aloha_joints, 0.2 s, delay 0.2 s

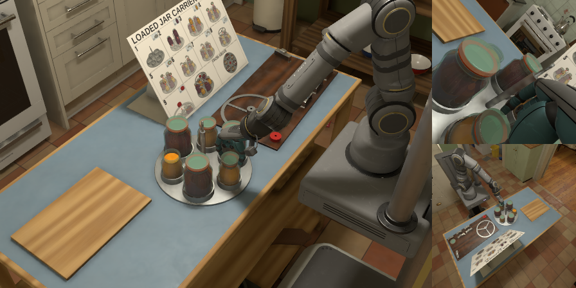R joints -31 7 16 136 -74 29 111, 361 218 899, 1 0 -100, 100 0 1, 32, tips 12 7 104, 12 67 106, 5 37 52. Torso joints 536. Base. Camera -148 986 1816, 42 -59 -69, -81 -59 0
[-0.534, 0.128, 0.283, 2.369, -1.289, 0.509, 1.930, 0.40, 0.012, 0.007, 0.104, 0.012, 0.067, 0.106, 0.005, 0.037, 0.052, 0.536, 0.000, 0.000, 0.000]

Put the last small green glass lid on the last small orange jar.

[-0.440, -0.118, 0.210, 2.404, -0.905, 0.523, 1.480, 0.51, 0.013, 0.003, 0.104, 0.012, 0.075, 0.106, 0.005, 0.037, 0.057, 0.536, 0.000, 0.000, 0.000]
